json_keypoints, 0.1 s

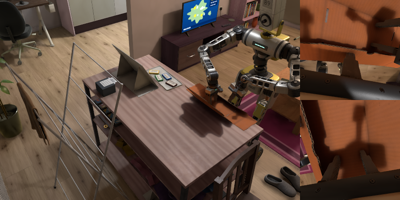R 464 -47 876, 0 17 -98, 100 1 1, 49. L 395 44 914, 21 -26 -94, -4 -97 26, 0. Base. Camera 1688 813 2058, -47 -62 -63, -79 61 -1
{"right": {"points": [463.8, -68.0, 994.4, 429.6, -47.6, 876.0, 498.9, -46.6, 876.4]}, "left": {"points": [370.8, 74.8, 1027.2, 395.1, 34.0, 916.6, 395.9, 53.4, 911.4]}, "base": [0.0, 0.0, 0.000]}

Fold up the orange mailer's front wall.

{"right": {"points": [460.3, -68.3, 978.4, 425.2, -48.0, 860.2, 495.0, -46.9, 860.2]}, "left": {"points": [373.7, 75.4, 1024.0, 398.2, 35.0, 913.3, 398.9, 54.6, 908.1]}, "base": [-0.1, 0.1, 0.000]}
